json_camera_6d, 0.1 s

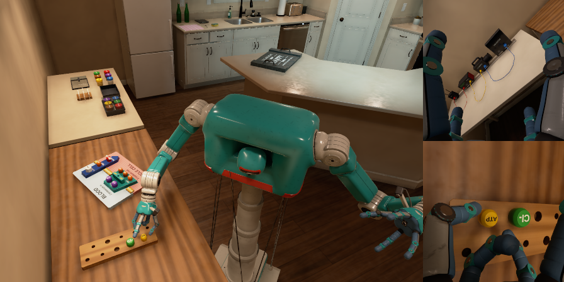R -280 373 1167, -13 99 0, -98 -13 15, 39, tips 0 -28 123, 94 0 110, 0 25 123, 17 0 79. L 484 261 791, -92 31 -25, -38 -51 77, 126, tips 0 73 123, 73 0 123, 0 -73 123, -73 0 123. Base. Camera 1904, 3 -82 -57
{"right": {"position": [-0.280, 0.373, 1.167], "rotation": [-0.147, -0.023, -0.989, -0.980, -0.131, 0.149], "gripper": 0.039, "thumb": [0.000, -0.028, 0.123], "index": [0.094, 0.000, 0.110], "middle": [0.000, 0.025, 0.123], "ring": [0.017, 0.000, 0.079]}, "left": {"position": [0.484, 0.261, 0.791], "rotation": [-0.115, -0.801, -0.588, -0.381, -0.511, 0.771], "gripper": 0.126, "thumb": [0.000, 0.073, 0.123], "index": [0.073, 0.000, 0.123], "middle": [0.000, -0.073, 0.123], "ring": [-0.073, 0.000, 0.123]}, "base": [0.000, 0.000, 0.000]}

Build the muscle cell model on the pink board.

{"right": {"position": [-0.281, 0.389, 1.173], "rotation": [-0.146, -0.024, -0.989, -0.980, -0.131, 0.148], "gripper": 0.039, "thumb": [0.000, -0.028, 0.123], "index": [0.094, 0.000, 0.110], "middle": [0.000, 0.025, 0.123], "ring": [0.017, 0.000, 0.080]}, "left": {"position": [0.484, 0.261, 0.791], "rotation": [-0.115, -0.800, -0.588, -0.381, -0.511, 0.770], "gripper": 0.126, "thumb": [0.000, 0.073, 0.123], "index": [0.073, 0.000, 0.123], "middle": [0.000, -0.073, 0.123], "ring": [-0.073, 0.000, 0.123]}, "base": [0.000, 0.000, 0.000]}
